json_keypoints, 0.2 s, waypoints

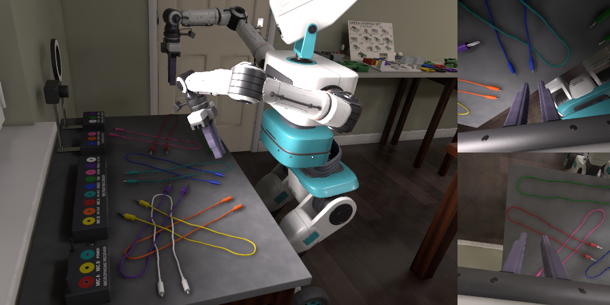R 419 -439 921, 0 0 -100, 0 100 0, 30. L 333 24 814, -39 27 -88, -57 -82 0, 19. Base. Camera 668 994 1370, -31 -82 -47, -95 31 9
{"right": {"points": [419.7, -439.0, 1040.6, 419.2, -463.7, 920.6, 419.2, -414.0, 920.7]}, "left": {"points": [379.8, -8.4, 919.6, 322.1, 8.0, 813.8, 344.3, 39.8, 813.7]}, "base": [0.0, 0.0, 0.000]}

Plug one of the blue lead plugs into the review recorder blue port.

{"right": {"points": [419.1, -438.9, 1040.6, 419.1, -463.7, 920.6, 419.2, -414.0, 920.6]}, "left": {"points": [380.3, -8.2, 888.9, 323.6, 10.0, 783.4, 342.6, 37.5, 783.2]}, "base": [0.1, -0.1, 0.000]}
